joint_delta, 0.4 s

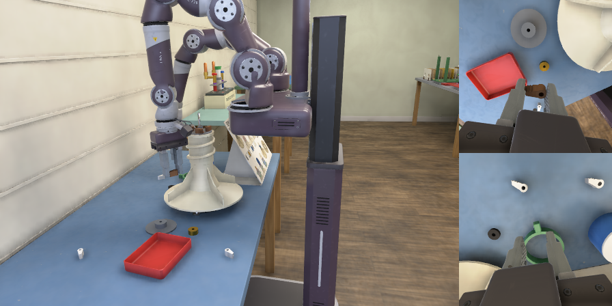R joints -2 54 27 80 1 18 3, 474 -170 107, 1 0 -100, -2 -100 0, 32. L joints 18 22 32 127 -1 0 -57, 282 262 207, -2 -1 -100, -63 -78 2, 31. Torso joints 768. Base. Camera -159 1135 548, 28 -92 -29, -96 -28 -4

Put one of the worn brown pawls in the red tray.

R492566445405491588747500 L655678539328515448575470 B500500500
